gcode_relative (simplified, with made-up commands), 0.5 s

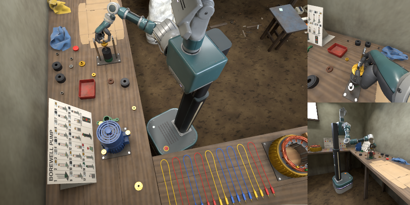R 271 -549 972, 13 48 -87, 96 -27 0, 5, tips 19 32 107, 18 59 107, 6 45 63, -10 43 56, -22 42 51. Base. Camera 466 403 2036, -23 -37 -90, -87 48 3

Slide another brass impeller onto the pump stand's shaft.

G91 G1 X0.2 Y0.0 Z-45.8 A0.0 B0.0 C0.0 S0.0
